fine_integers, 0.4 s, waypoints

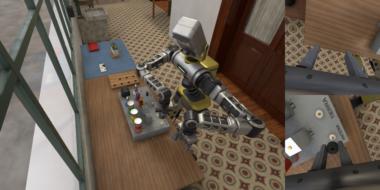R 310 142 136, 0 -1 -100, -95 32 0, 26. L 324 403 207, 0 0 -100, -6 -100 0, 60. Base. Camera 697 768 1020, -27 -68 -69, -92 38 -2
31011,14234,13606,18318,-25462,63,2636,32365,40314,20735,-31390,930,-73,6012,0,0,0

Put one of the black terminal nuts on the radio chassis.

31011,14231,12906,18295,-25494,34,2058,32386,40298,20751,-31394,926,-75,6012,-4,-2,0
